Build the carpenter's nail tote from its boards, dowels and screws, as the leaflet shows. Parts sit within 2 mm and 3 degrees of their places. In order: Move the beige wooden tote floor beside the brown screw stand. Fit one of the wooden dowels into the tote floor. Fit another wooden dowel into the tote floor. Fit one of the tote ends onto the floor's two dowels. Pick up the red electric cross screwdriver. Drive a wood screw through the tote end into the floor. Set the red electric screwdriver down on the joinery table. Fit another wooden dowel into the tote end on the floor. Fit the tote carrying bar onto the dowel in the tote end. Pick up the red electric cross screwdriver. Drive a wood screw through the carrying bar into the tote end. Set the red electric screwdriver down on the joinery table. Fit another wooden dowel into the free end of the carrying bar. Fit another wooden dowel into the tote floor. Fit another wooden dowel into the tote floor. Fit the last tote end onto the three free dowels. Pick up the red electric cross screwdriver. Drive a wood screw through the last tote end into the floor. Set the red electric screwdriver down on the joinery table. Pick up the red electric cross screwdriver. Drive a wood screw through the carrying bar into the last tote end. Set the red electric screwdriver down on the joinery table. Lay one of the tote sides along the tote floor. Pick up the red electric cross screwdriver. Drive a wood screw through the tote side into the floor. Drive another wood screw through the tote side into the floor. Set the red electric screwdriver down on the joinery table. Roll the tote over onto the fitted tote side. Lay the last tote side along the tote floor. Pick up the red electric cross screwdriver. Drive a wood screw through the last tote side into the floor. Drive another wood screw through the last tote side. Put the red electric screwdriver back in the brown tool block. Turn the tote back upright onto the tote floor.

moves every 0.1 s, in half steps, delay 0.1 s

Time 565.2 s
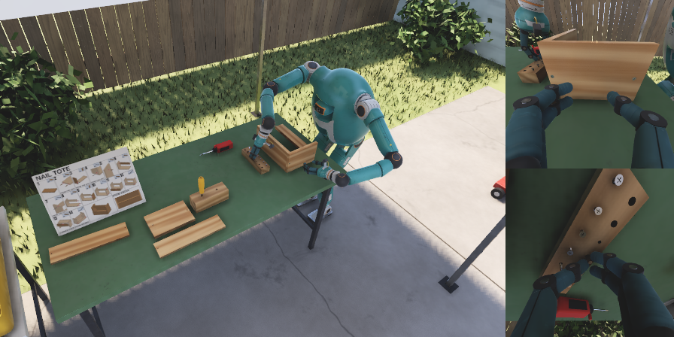C542 R515819628470595491470482407000t500491645i512509646m488506646e537755707 L595813607443527577581504558050t500534645i512467646m488467646e696782587

Rt500504499
Rm500499500
hold
hold
R500502500
R500496500
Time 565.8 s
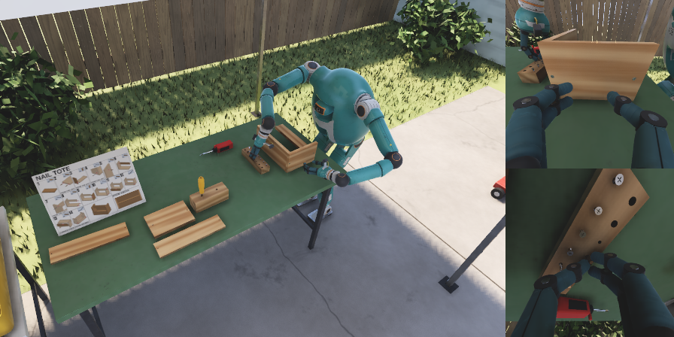C542 R515819628470595491470482407000t500492644i512510646m488504645e537755707 L595813607443527577581504558050t500534645i512467646m488467646e696782587

R500490500
R500482500t500501500i500496499m500501501
R500482500
R500482500
R500480500e498482502
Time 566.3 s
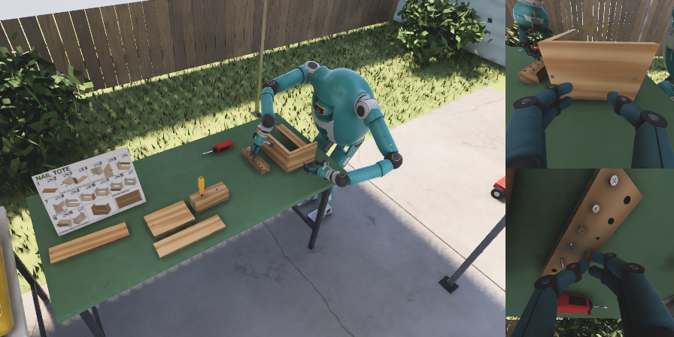C542 R515815628470595492470482406000t500491645i512509647m488505646e536753707 L595813607443527577581504558050t500534645i512467646m488467646e696782587

R500476500
R500474500
R500476500
R500484500
hold
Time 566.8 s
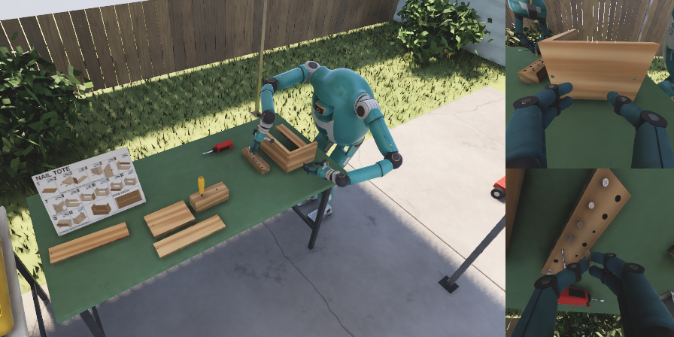C542 R515809628470595491470482406000t500491645i512509647m488505646e536749708 L595813607443527577581504558050t500534645i512467646m488467646e696782587

hold
L483494493500498500500
L462488485500494500500
L439480477502492500500
L422474472502490500500
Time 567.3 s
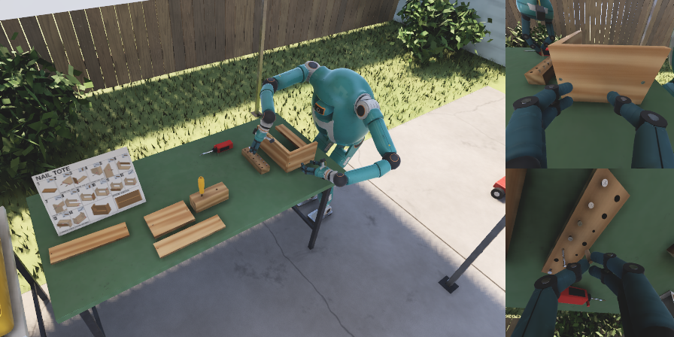C542 R515809628470595492470482406000t500491645i512509647m488505646e536749708 L587811604440526576579504561050t500534645i512467646m488467646e691783586

L414470471500488500500
L418470470500488500500
L435478475502490500500
L454486484502492500500
L477492492
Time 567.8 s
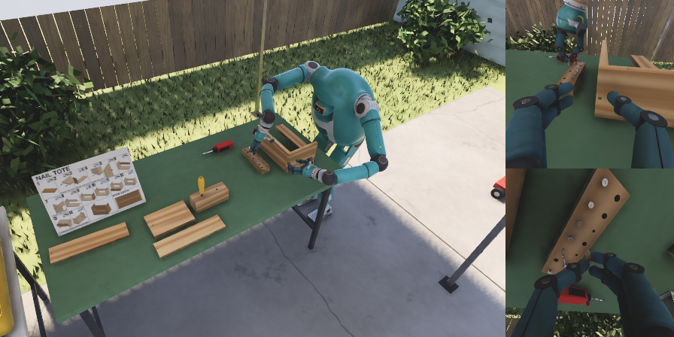C542 R515809628470595492470482406000t500491645i512509647m488505646e536749708 L568804597433525570573503568050t500534645i512467646m488467646e676785584

hold
hold
hold
L492502511
L486504522
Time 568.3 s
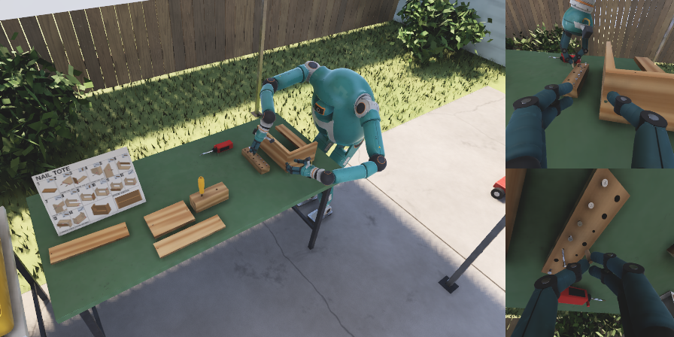C542 R515809628470595491470482406000t500491645i512509647m488505646e536749708 L566804598433525570573503569050t500534645i512467646m488467646e675785584

L483502526
L486502522
L489502514
hold
hold
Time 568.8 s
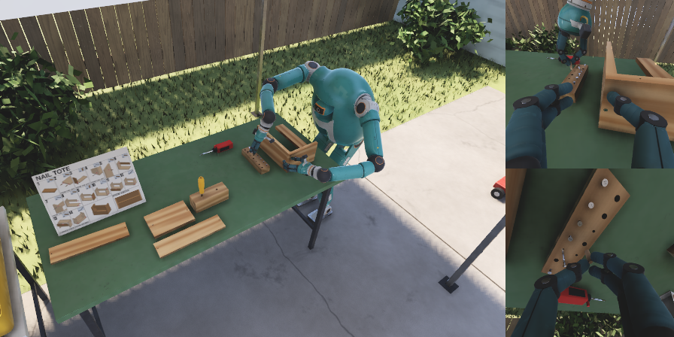C542 R515809628470595492470482406000t500491645i512509647m488505646e536749708 L563805602433525570573503569050t500534645i512467646m488467646e673786584

hold
hold
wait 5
R486490508489504492500
R475478518480508486500
R467472527474512483500t500503498i500497499
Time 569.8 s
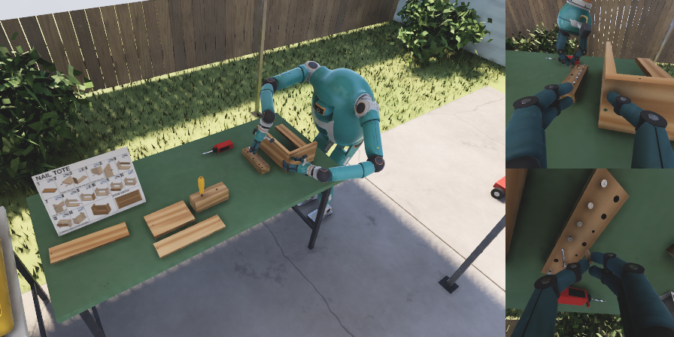C542 R513807629473595487467478408000t500491645i512509647m488505646e533749713 L563805602433525570573503569050t500534645i512467646m488467646e673787584

R467470527472514483500
R465470526470514483500
R467470527471514481500
R471474529471512481500 L500500500
R472476532471512481500
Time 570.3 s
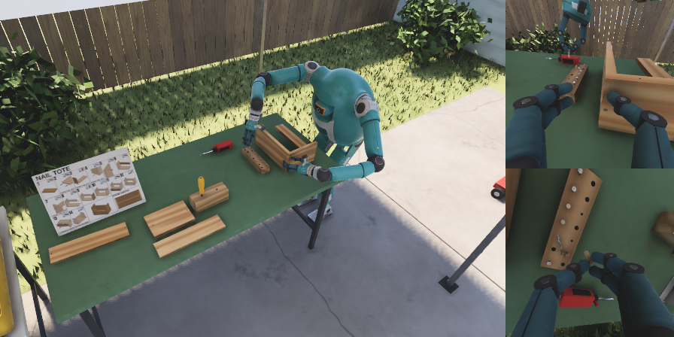C542 R505799635486593465451463421000t500492644i512510647m488505646e524751732 L563805602433525570573503569050t500534645i512467646m488467646e673786584

R476480536473512481500e483510574
R481484537473512479500
R487488538476510476500
R489490539476510474500
R493494541476510474500
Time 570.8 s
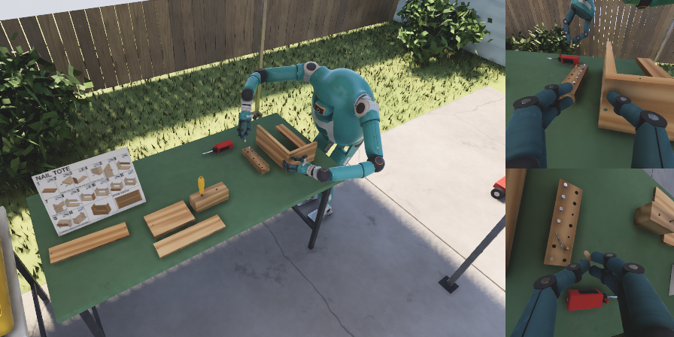C542 R500794645499583444435457437000t500492644i512510647m488505646e521756751 L563805602433525570573503569050t500534645i512467646m488467646e673787584

R497498544476508474500
R500500545476508474500
R503502543476508474500
R505504543478508474500
R508506546480508474500
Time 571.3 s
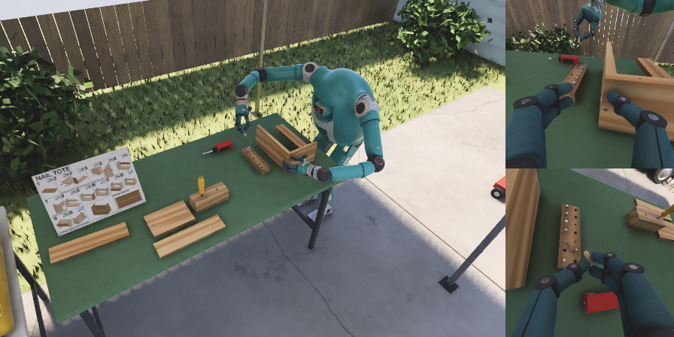C542 R500793656512567427420463452000t500492644i512510647m488505646e523764768 L563805602433525570573503569050t500534645i512467646m488467646e673787584

R513512555480506472500
R520516562481502470500
R525520565481500468500t500501500e529532566
R530524564481500468500e534532563
R532526564481502468500
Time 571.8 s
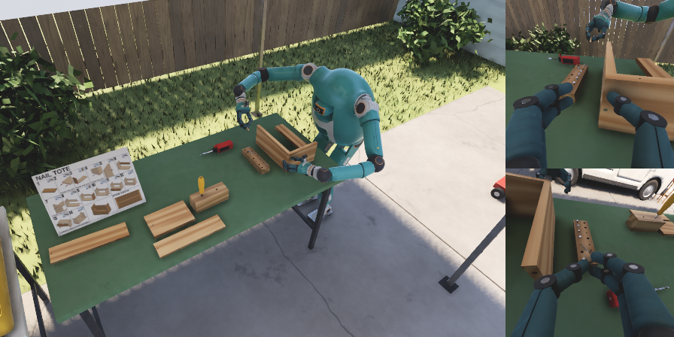C542 R505797672525548416411479461000t500491645i512510647m488505646e531773786 L563805602433525570573503569050t500534645i512467646m488467646e673787584

R532526564481502468500
R530528562481500468500
R529526554483500471500
R524528528489500480500
R518526503495500491500
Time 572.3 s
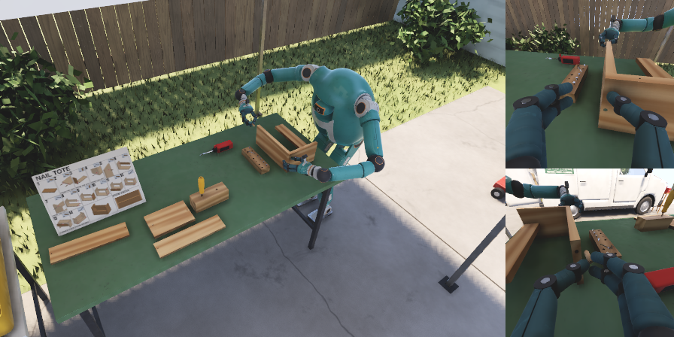C542 R513803688534526410407498464000t500491645i512510647m488505646e541783798 L563805602433525570573503569050t500534645i512467646m488467646e673786584

R510516491
hold
R500502500
hold
hold
hold
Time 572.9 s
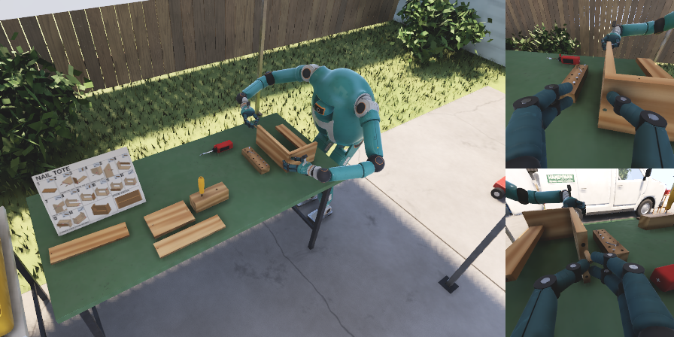C542 R515806687535524409407500464000t500491645i512510647m488505646e542785797 L563805602433525570573503569049t500534645i512467646m488467646e673786584

R505496495498502500500
R510494491
R512494492496502497500 Lt500501500
R510494491496504497500
hold
R502498498
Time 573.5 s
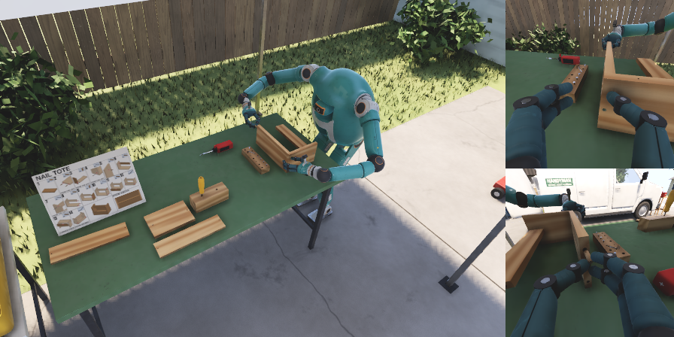C542 R517805685533521408406500466000t500491645i512510647m488505646e543786798 L563805602433525570573503569049t500534645i512467646m488467646e673786584

Lt500502501
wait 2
R502500498
R505502497500502500500
R505502497
R505502497
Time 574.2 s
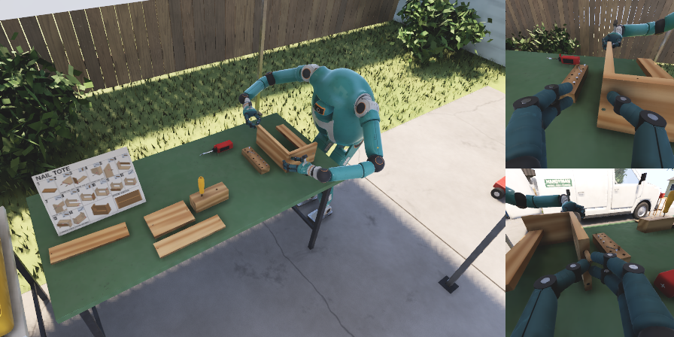C542 R517805684532521408406500467000t500491645i512510647m488505646e543786798 L563805602433525570573503569050t500534646i512467646m488467646e673786584

R503502494 Lt500501500
R503500494
hold
hold
hold
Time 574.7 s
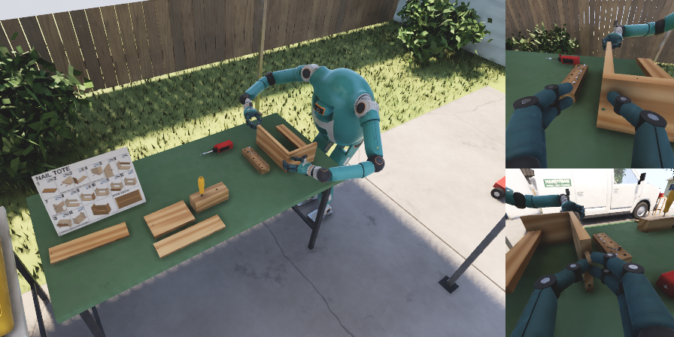C542 R518805683532521408406500467001t500490645i512510647m488506646e543786798 L563805602433525570573503569050t500535646i512467646m488467646e673786584

Ri500498500
Rt500499500i500499500
Rt500498500i500502500m500502500
Rt500497500i500503500m500503500
Rt500496500i500505500m500505500
Rt500493500i500507500m500509500
Rm500509500 Lt500500499
hold
Ri500501500
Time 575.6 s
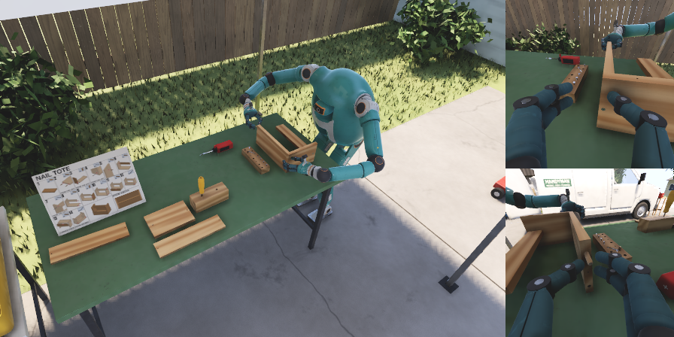C542 R518805683532521408406500467017t500483645i512517647m488515646e543786798 L563805602433525570573503569050t500535645i512467646m488467646e673786584

hold
Rm500501501
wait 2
R497500506t500491501i500508500m500508500
R494500509t500484501i500516500m500516500e497492506
R492500511t500485500
R492500511
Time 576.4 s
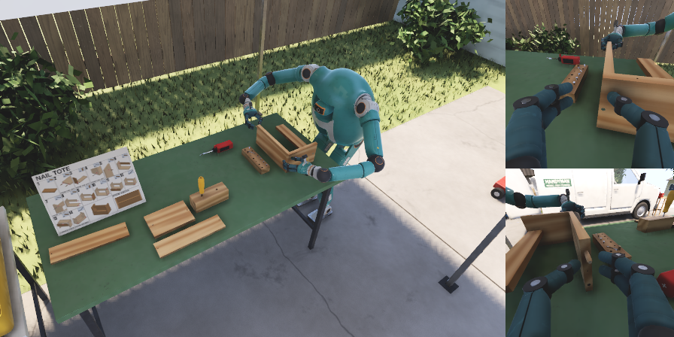C542 R517805685532521408406500467038t500472646i512527647m488527647e543785799 L563805602433525570573503569050t500535645i512467646m488467646e673787584

R492496513
R490496512500498500500
R482496501502490500500
R472496487504482501500
R469498480504476503500
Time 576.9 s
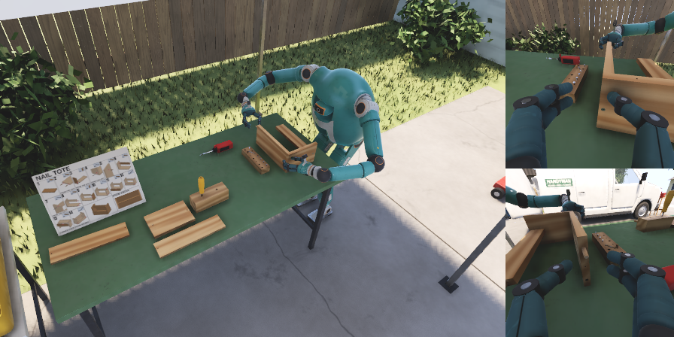C542 R514804686537522410407500463050t500466645i512533647m488533647e540785794 L563804602433525570573503569050t500535645i512467646m488467646e673787584

R471498479504474503500
R479498480504480503500
R487498482504486501500
R494500489
hold
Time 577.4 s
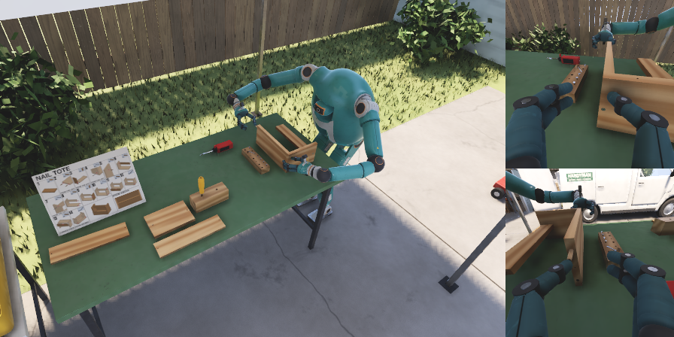C542 R508804681552525418416500446051t500466645i512533647m488533647e533784780 L563805602433525570573503569050t500535645i512467646m488467646e673787584

hold
hold
R502498498 L500500502
R503498496 L497500504
R503500496 L497500504t500500501
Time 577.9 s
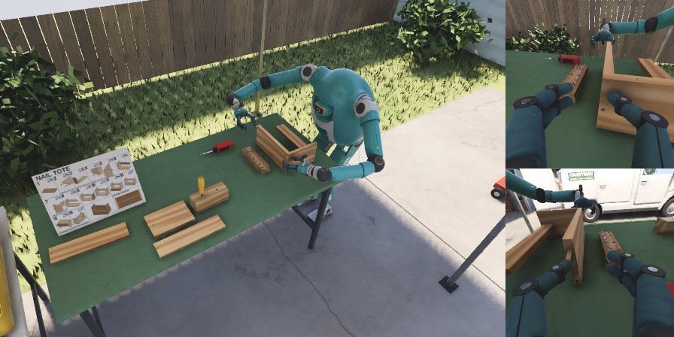C542 R509803681552525418416500446051t500465645i512533647m488533647e533784780 L563805603433525570573503569050t500534645i512467646m488467646e673787584

L497500504t500500501
L497500504
hold
L497500504
hold
R501500496t500500501 L497500504
R504500490 L494500509t500502501e500494498
R509500485 L492500513
R511500482 L489500518t500503501
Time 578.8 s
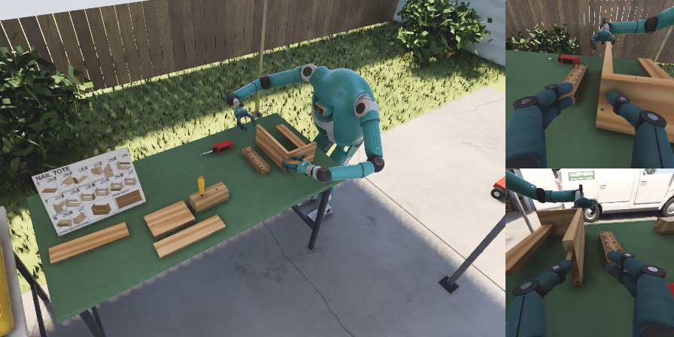C542 R509803681552526419416500446050t500466646i512533647m488533647e533784780 L563805603433525570573503568048t500532645i512467646m488467646e673786584

R514500480 L486500522
R514500476 L483500526500498502500t500505501
R517500470t500498501 L481500529t500506502
R520500469t500496502 L479500531t500508502
R522500465498502500500 L476500534t500511503
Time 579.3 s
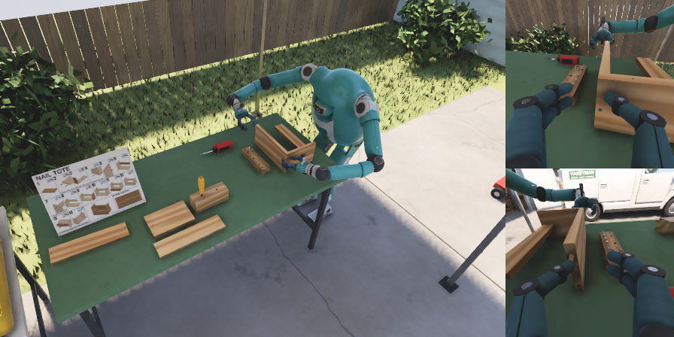C542 R510804679553526419416500445046t500470644i512533647m488533647e532784779 L562805605433526570573504568043t500528643i512467646m488467646e672786584

R525500462t500492503 L475500538t500513504
R525500460t500491504 L475498540t500516505
R525500462t500489505 L477498541t500519506
R500500500500500500500t500488505i500499499m500499499 L500500500500500500500t500523507
Rt500486506m500499500 Lt500527507
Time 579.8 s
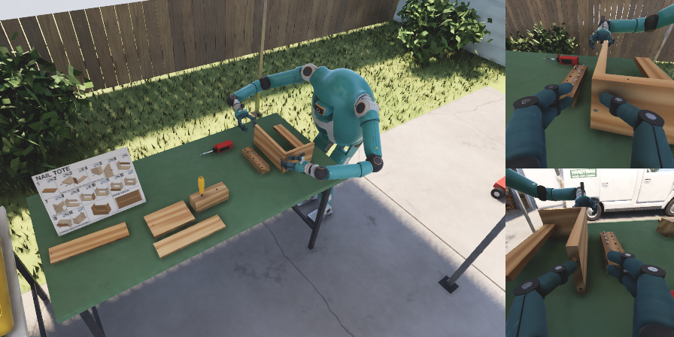C542 R510803678554527420417500444044t500473643i512533647m488533647e532784777 L561805606434526570574504568038t500522641i512467646m488467646e671786584

Rt500490503i500499500m500499500 Lt500522503
hold
Lt500510501
Rt500497500 Lt500506501
Rt500499500 Lt500503500
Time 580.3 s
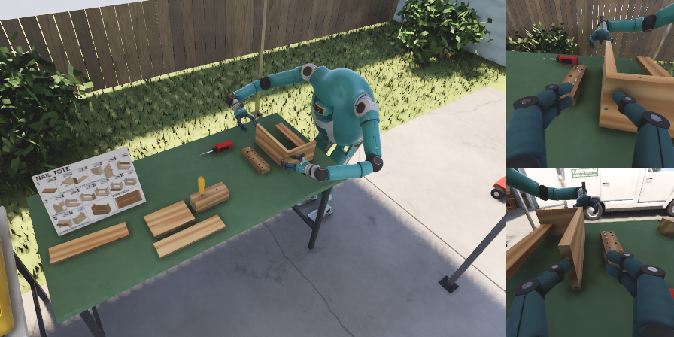C542 R509803679554527420417500444053t500462647i512532647m488532647e532784777 L562804604435526571574504567060t500544647i512467646m488467646e671786584

Lt500500501
Rt500501500 Lt500498500
Lt500496500
Rt500501500 Lt500494499
Lt500493499
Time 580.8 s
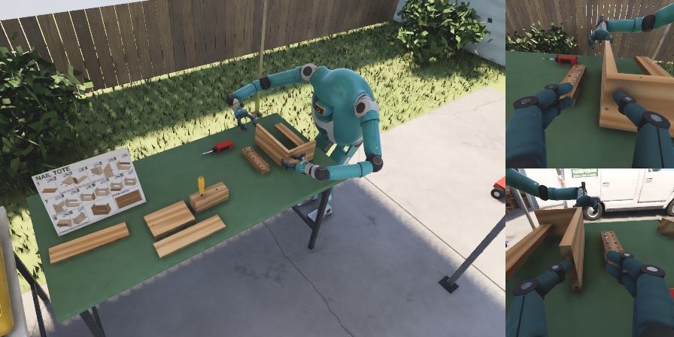C542 R509803679554527420417500444050t500465646i512532647m488532647e532784777 L562805605435526571574504567058t500543647i512467646m488467646e671786584

Lt500492499
Rt500500501 Lt500492499
Rt500500501 Lt500492499
R505502493t500500501 Lt500493500
R503502494t500499500 L496500501t500494500
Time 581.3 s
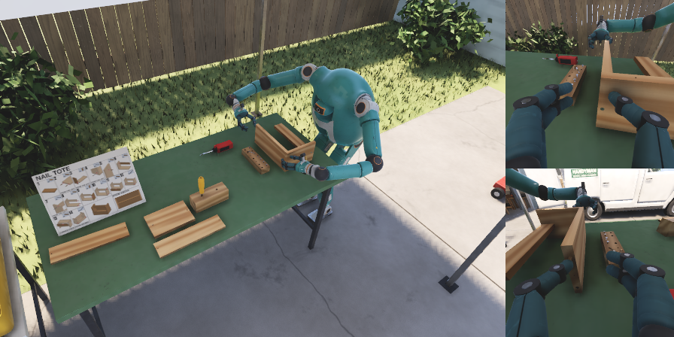C542 R509803679554527420417500444048t500467646i512532647m488532647e532784778 L562805605435526571574504567050t500535645i512467646m488467646e671786584

R500502498t500499500 L498500498
R500502500 L501500494
R497502504t500499500 L503502492
R497500506 L506500491t500502500
R497500506 L505500493t500503500
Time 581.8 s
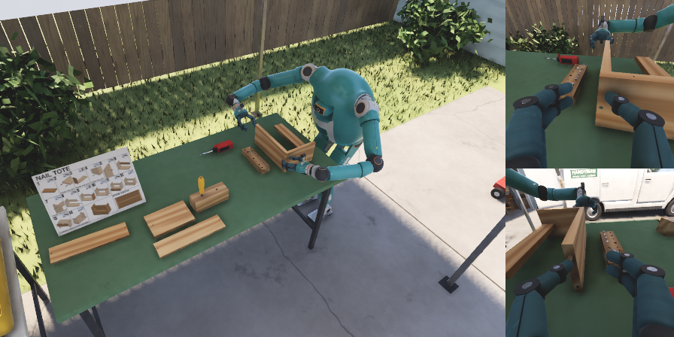C542 R509804680553527420417500444049t500466646i512532647m488532647e532784778 L562805604434526570573504568046t500531645i512467646m488467646e672786584

R497500504t500501500 Lt500503500
hold
hold
hold
R492488511t500506500i500494500m500494500
R487474518502498502500t500512500i500488500m500488500
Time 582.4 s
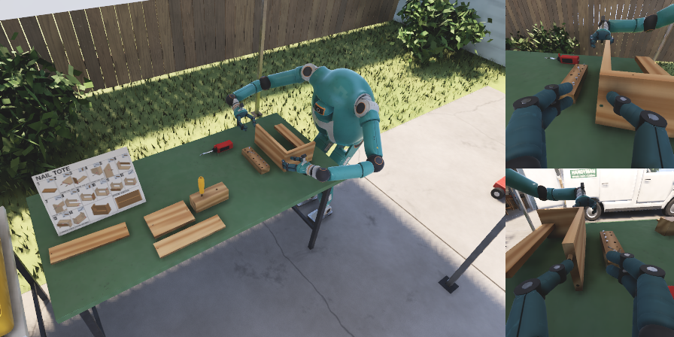C542 R509803680553527420417500445048t500467646i512532647m488532647e532783779 L563805603434526570573504568049t500533645i512467646m488467646e673786584

R487462504506494513500t500513500i500488500m500488500
R493456483510488524500t500512500i500488500m500488500
R497452469511486530500t500511497i500492498m500492498
R500452465513486533500t500503500i500497500m500497500
R500452465513486533500t500508497i500493498m500494498
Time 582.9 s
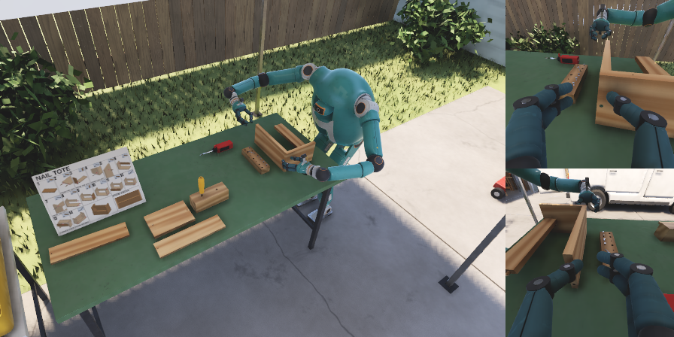C542 R506793678553542427423489438015t500485645i512516646m488517646e527773774 L563805603434526570573504568049t500533645i512467646m488467646e673786584

R500452465513484533500t500518492i500485495m500485495
R502458462513484531500t500502500i500498500m500498500
R500466462513486531500t500493503i500504502m500503502
R500476464513486531500t500488505e487454457
R501486468513486531500
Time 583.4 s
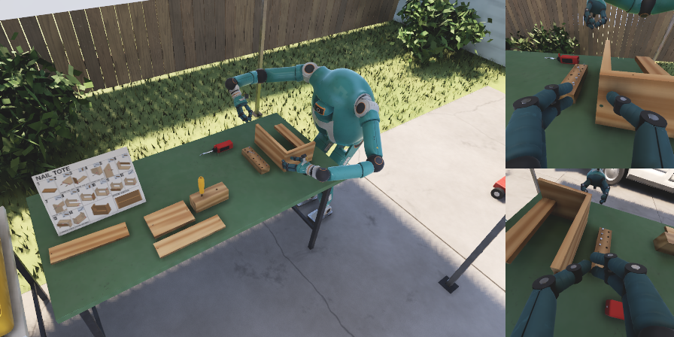C542 R506782668546565440438476426007t500488644i512512646m488512646e522761761 L563805603434526570573504568049t500533645i512467646m488467646e673786584

R501496468513486533500
R501500468513486533500m500501500
R501504468513486533500
R501508468513484531500
R503512468513484531500
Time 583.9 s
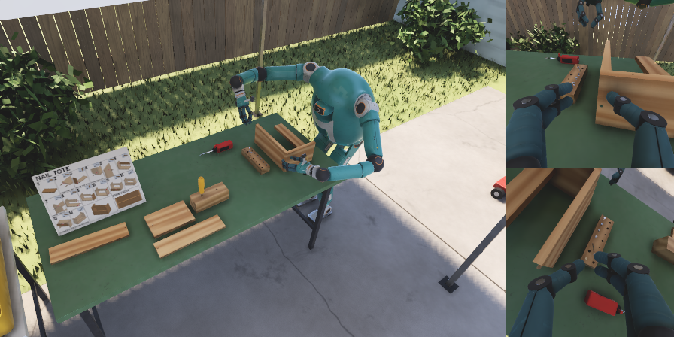C542 R507783660531583454457469415014t500484645i512515647m488515646e521753750 L563805603434526570573504568049t500533645i512467646m488467646e673786584

R503516470511486532500
R503522468511486530500
R501530468511488528500
R502544466511488528500
R502556464511486530500
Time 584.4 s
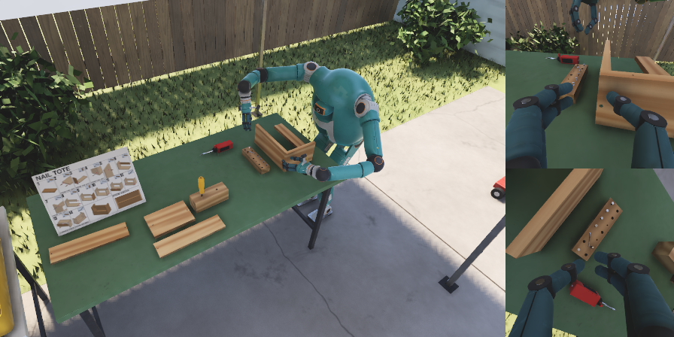C542 R507789652511594467477470408014t500484645i512515647m488515646e522752740 L563805603434526570573504568049t500533645i512467646m488467646e673786584

R504564464513484533500
R504566466513486533500
R504564466513486533500e513510460
R504562466513486531500e515510458
R503554472510488526500e515512462
